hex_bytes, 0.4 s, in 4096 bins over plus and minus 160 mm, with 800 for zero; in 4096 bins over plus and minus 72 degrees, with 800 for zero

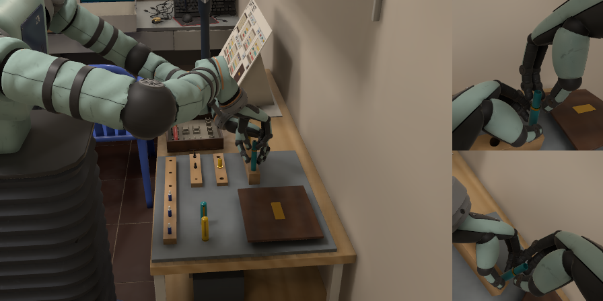R 63 554 1032, -1 100 -2, 97 1 23, 10, tips 11 28 104, 21 53 105, 5 47 104. L 62 593 1036, 7 58 -81, -100 0 -9, 14, tips 12 -27 104, 20 -53 106, 5 -52 105. Base. Camera 661, 0 48 88, 100 0 0

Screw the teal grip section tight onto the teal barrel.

7FA7FF8367FE7F931DC4D800800800800800800801821809800800800800800800C8F7FE81680C7FF7EF7FF8007EE7FF800800800
